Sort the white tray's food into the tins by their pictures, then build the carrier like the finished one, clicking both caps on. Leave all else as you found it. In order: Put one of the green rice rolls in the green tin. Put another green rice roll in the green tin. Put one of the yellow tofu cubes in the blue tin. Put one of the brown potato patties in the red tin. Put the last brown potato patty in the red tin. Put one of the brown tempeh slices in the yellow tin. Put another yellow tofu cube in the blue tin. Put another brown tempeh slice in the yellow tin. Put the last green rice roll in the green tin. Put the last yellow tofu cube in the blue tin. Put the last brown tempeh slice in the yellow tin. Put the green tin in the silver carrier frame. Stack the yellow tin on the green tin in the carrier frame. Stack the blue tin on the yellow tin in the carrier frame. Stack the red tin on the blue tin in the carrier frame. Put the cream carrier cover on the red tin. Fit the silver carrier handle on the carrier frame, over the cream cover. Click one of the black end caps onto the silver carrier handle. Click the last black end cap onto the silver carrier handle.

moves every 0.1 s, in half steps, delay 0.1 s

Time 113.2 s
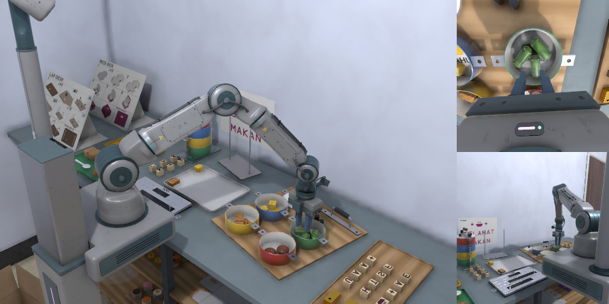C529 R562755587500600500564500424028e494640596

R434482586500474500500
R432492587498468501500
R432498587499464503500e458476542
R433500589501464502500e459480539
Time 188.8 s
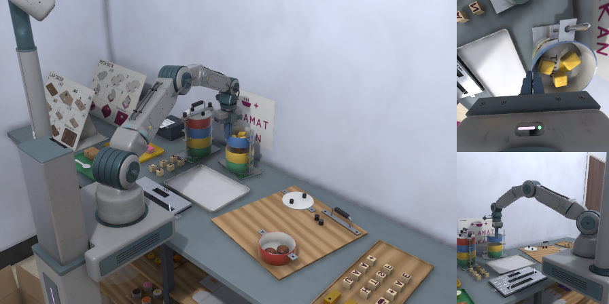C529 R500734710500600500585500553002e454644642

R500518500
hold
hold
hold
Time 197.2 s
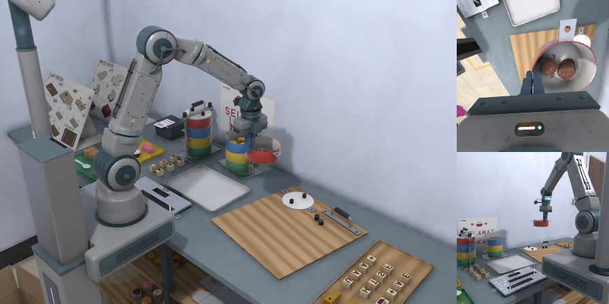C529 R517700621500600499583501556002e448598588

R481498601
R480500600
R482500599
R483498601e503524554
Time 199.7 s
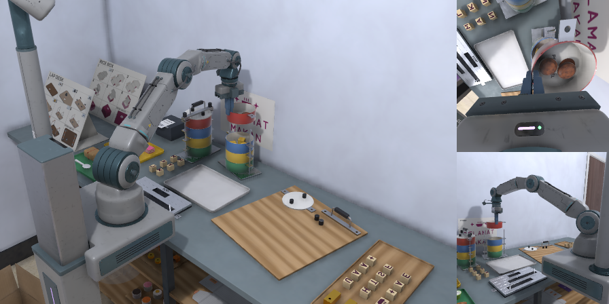C529 R501706711500600500584500554002e455636637

R496542497
R496544497
R499540498
R500530500
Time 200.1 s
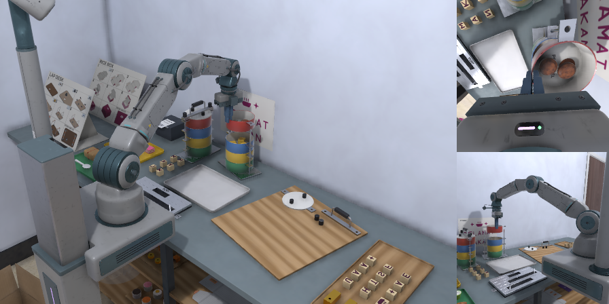C529 R500715710500600500584500554002e455636637

R500524500
R500520500
R500518500
R500518500
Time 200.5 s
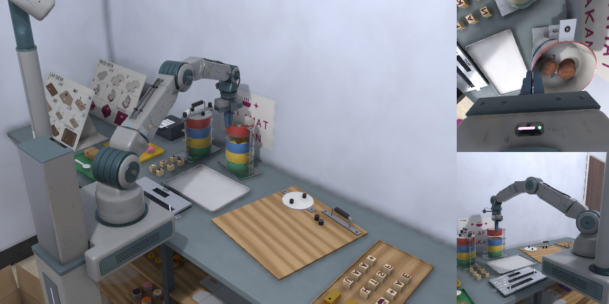C529 R500721710500600500584500554002e455638638

hold
hold
hold
hold
hold
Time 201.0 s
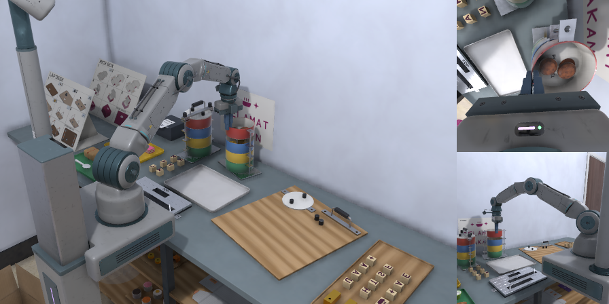C529 R500723710500600500584500554002e455639639

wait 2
R500512500
R502524499
R502526499
R500518500
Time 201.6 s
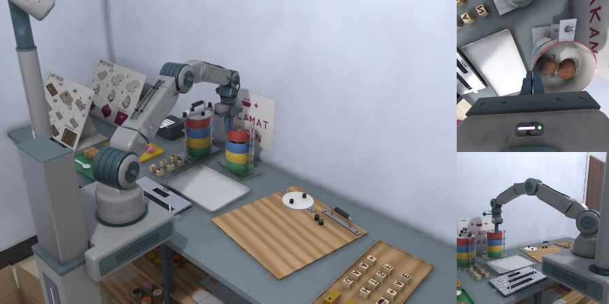C529 R500726710500600500584500554002e456640639

R499508498
hold
R500500500
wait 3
R500500500500500500512
hold
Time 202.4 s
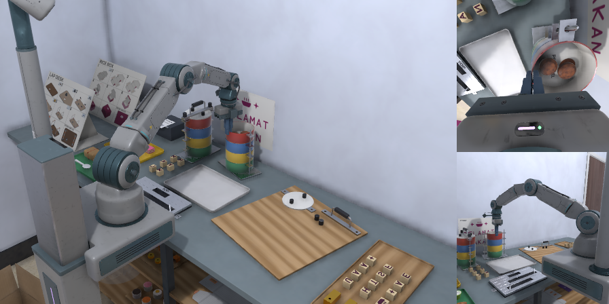C529 R500728710500600500584500554002e456641639

hold
hold
R500486500
R500460500
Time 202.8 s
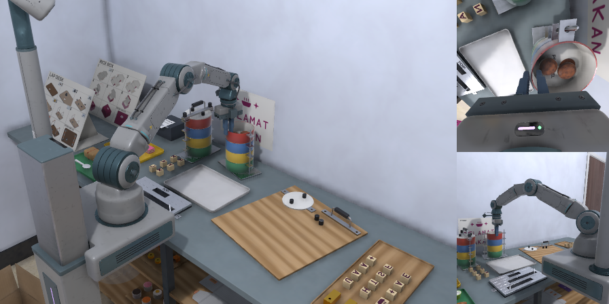C529 R500728710500600500584500554014e456641640

R512440488e496474486
R534436469503500501500e506468475
R558448449504500503500
R575468434504500505500
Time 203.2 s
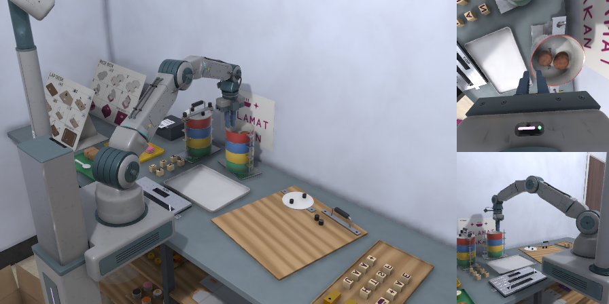C529 R503717707500600500584500554014e456636636

R581486427504498505500
R584494425506498504500
R584498425506498504500
R584498425506500504500
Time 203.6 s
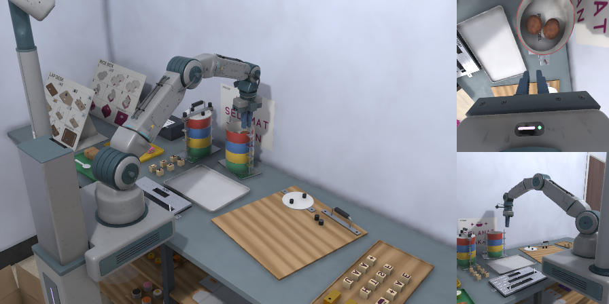C529 R520713692497600504584500555014e465631627

R583500426506500504500
R582504424506498504500
R583512426506498504500
R581520427506498504500
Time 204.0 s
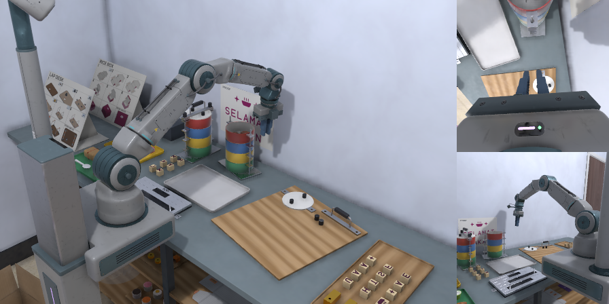C529 R538713676494599509583500555014e476632617

R578532431506500504500
R575544434506500504500
R569560439506498504500
R560576448506498504500
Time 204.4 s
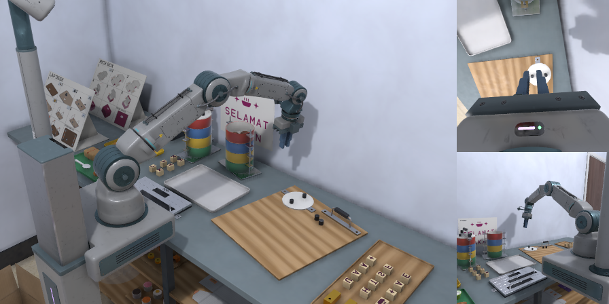C529 R555719661491599514583500556014e487640609

R547588458505498502500
R537598470505498502500
R526602479505500502500
R516602486504500503500e522572499
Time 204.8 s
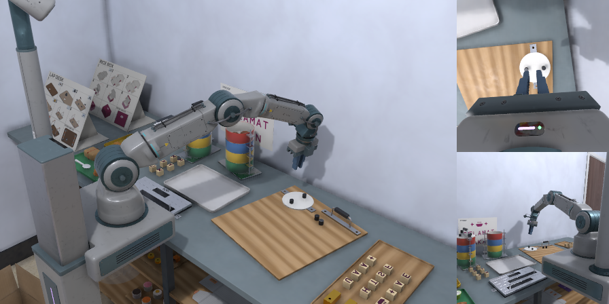C529 R566738651488598518582500557014e497655604

R508586494
R502566499
R500540500502500499500
R499518498
